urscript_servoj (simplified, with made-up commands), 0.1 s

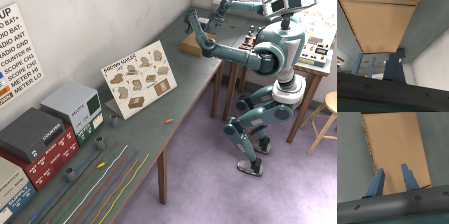R joints 82 57 -74 101 89 -68 -47, 541 -209 128, 37 38 -85, 92 -7 38, 36. L joints 89 6 -71 56 95 -67 127, 610 -92 185, 19 -63 -75, 95 -6 30, 0. Torso joints 274. Base. Camera -100 1553 1083, 35 -63 -69, -88 -48 0
right: servoj([1.4384, 0.9873, -1.2880, 1.7654, 1.5476, -1.1922, -0.8153])
right: rq_move(171)
left: servoj([1.5475, 0.1028, -1.2357, 0.9724, 1.6640, -1.1755, 2.2215])
left: rq_move(255)
set_torso([0.274])
set_base([0.000, 0.000, 0.0000])

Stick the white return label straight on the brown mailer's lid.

right: servoj([1.3944, 1.1415, -1.2754, 1.8585, 1.3727, -1.0439, -0.8593])
left: servoj([1.5764, 0.0816, -1.2532, 1.0309, 1.6188, -1.0092, 2.2302])
set_torso([0.276])
set_base([0.000, 0.000, 0.0003])
